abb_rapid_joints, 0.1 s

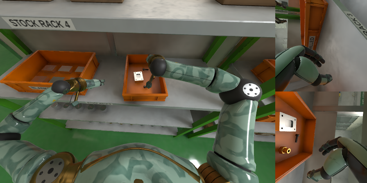R joints 118 20 79 95 -126 -75 33, 521 -66 557, 50 -50 -70, 79 59 14, 55, tips 13 6 105, 18 73 105, 3 73 105. L joints 70 80 116 115 78 46 141, 456 267 447, 57 27 -78, -43 90 0, 32, tips 13 -17 104, 18 -61 105, 3 -61 105. Torso joints 691. Camera 130 9 870, 57 3 -82, 6 -100 0
T_ROB_R: MoveAbsJ [117.7,19.7,79.1,95.1,-125.8,-75.3,33.2], vmax, fine, tool0;
T_ROB_R: g_MoveTo 54.9;
T_ROB_R: Set_thumb [12.5,5.7,104.6];
T_ROB_R: Set_index [18.2,73.2,105.3];
T_ROB_R: Set_middle [3.3,73.3,105.4];
T_ROB_L: MoveAbsJ [70.0,79.7,116.2,115.2,78.3,46.3,140.5], vmax, fine, tool0;
T_ROB_L: g_MoveTo 31.5;
T_ROB_L: Set_thumb [12.9,-17.2,104.2];
T_ROB_L: Set_index [17.5,-61.5,105.4];
T_ROB_L: Set_middle [3.5,-61.2,104.8];
Set_torso [690.9];

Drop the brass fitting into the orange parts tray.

T_ROB_R: MoveAbsJ [123.5,32.7,86.3,108.6,-113.4,-72.0,22.3], vmax, fine, tool0;
T_ROB_R: g_MoveTo 69.3;
T_ROB_R: Set_thumb [12.5,-2.2,104.6];
T_ROB_R: Set_index [18.1,81.0,105.3];
T_ROB_R: Set_middle [3.3,81.0,105.3];
T_ROB_L: MoveAbsJ [70.0,79.8,116.2,115.0,78.5,46.3,140.3], vmax, fine, tool0;
T_ROB_L: g_MoveTo 31.9;
T_ROB_L: Set_thumb [13.1,-16.9,104.2];
T_ROB_L: Set_index [17.5,-61.7,105.4];
T_ROB_L: Set_middle [3.5,-61.4,104.9];
